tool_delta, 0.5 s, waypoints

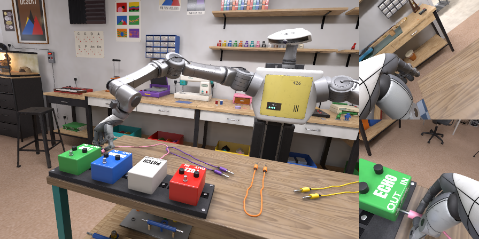R -277 340 733, 9 92 -38, -91 23 34, 0, tips 18 39 122, 19 61 124, 7 49 67, -11 47 60. L 768 95 508, 0 100 0, 32 0 95, 104, tips 9 10 133, 25 -112 135, 6 -113 135, -11 -113 131. Base. Camera 382, 1 26 96, 100 -5 0

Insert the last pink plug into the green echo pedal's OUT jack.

R512500505500500500499t502524488i505479488m500500500r500500499 L500500500500500500500 B500500500
